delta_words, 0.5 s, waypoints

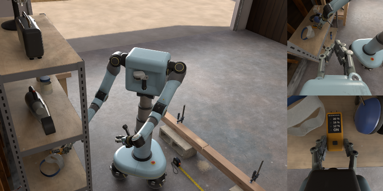R -530 1496 1533, -57 76 -31, -49 0 87, 50. L -107 1231 1380, -62 52 59, 74 12 67, 0. Camera 2093, 3 53 85, 100 -6 0

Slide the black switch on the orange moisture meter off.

R down 7 tipaway 0 close 9 L right 0
